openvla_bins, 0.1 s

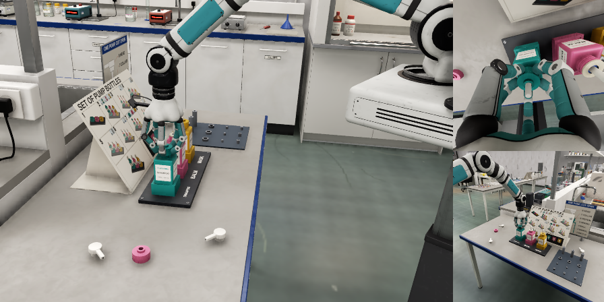R -174 -9 1179, -4 91 41, 96 -8 27, 35, tips 0 -25 146, 24 -8 146, 16 21 146, -16 21 146, -24 -8 146. Base. Camera 633, 4 -91 -42

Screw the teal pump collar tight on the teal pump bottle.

128 128 128 128 142 135 33 128 128 128 128 128 128 128 128 128 128 128 128 128 128 128 128 128 128
